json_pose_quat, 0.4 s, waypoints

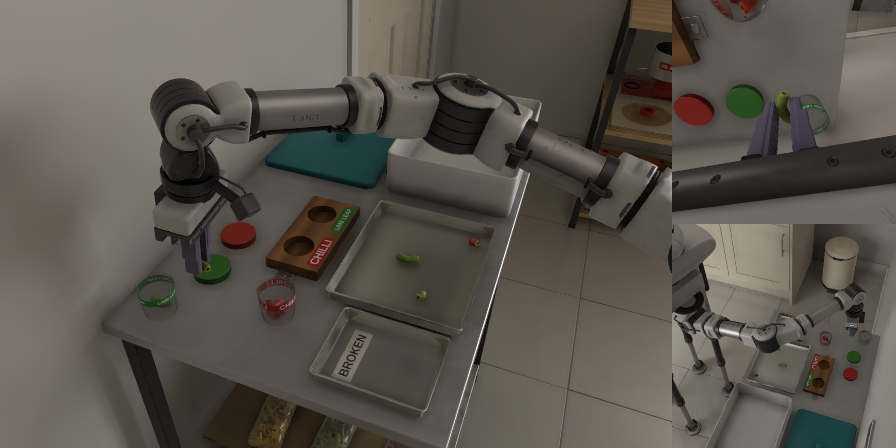R 767 392 90, 9 4 -99, -43 90 0, 14. Base. Camera 224 698 616, 54 -58 -62, -74 -68 -1
{"arm": {"position": [0.767, 0.392, 0.090], "rotation": [0.050, -0.221, 0.974, 0.011], "gripper": 0.014}, "base": [0.000, 0.000, 0.000]}

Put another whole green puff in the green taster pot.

{"arm": {"position": [0.808, 0.442, 0.089], "rotation": [0.069, -0.221, 0.973, 0.015], "gripper": 0.013}}
